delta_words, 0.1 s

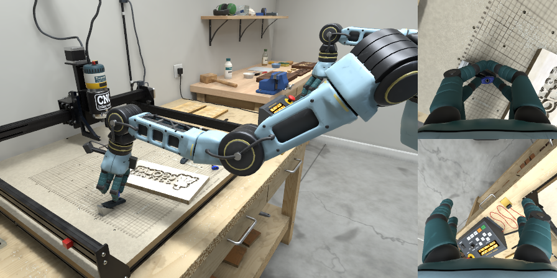R 404 272 976, 0 100 0, -98 0 -20, 112, tips 19 -66 131, 19 66 131, -19 66 131, -19 -66 131. L -269 436 642, -30 95 3, 8 -1 100, 0, tips 19 4 128, 19 -6 128, -19 -18 131, -19 18 131. Camera 481, 0 40 92, 100 0 0

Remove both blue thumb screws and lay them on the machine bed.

R right 0 tipaway 0 L right 2 up 1 near 8 tipaway 1 ccw 35 tipleft 2t500493497i500512494m500522491r500476490
